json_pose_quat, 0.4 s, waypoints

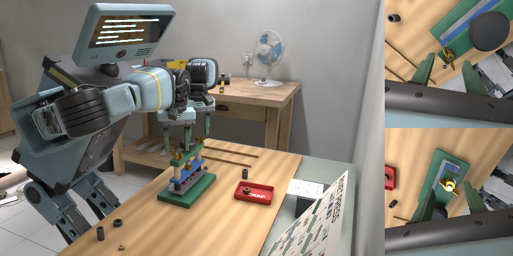R 441 -145 1001, 1 0 -100, -88 -48 0, 50. L 464 4 1001, 1 0 -100, -88 -48 -1, 50. Base. Camera 773 -1002 1390, -29 90 -33, 95 31 -1
{"right": {"position": [0.441, -0.145, 1.001], "rotation": [0.000, -0.860, 0.511, -0.003], "gripper": 0.050}, "left": {"position": [0.464, 0.004, 1.001], "rotation": [0.004, -0.860, 0.510, -0.006], "gripper": 0.050}, "base": [0.000, 0.000, 0.000]}

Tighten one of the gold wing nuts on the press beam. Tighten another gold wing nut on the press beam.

{"right": {"position": [0.422, -0.166, 1.036], "rotation": [0.001, -0.929, 0.369, -0.003]}, "left": {"position": [0.452, 0.030, 1.036], "rotation": [0.001, -0.929, 0.369, -0.004]}}
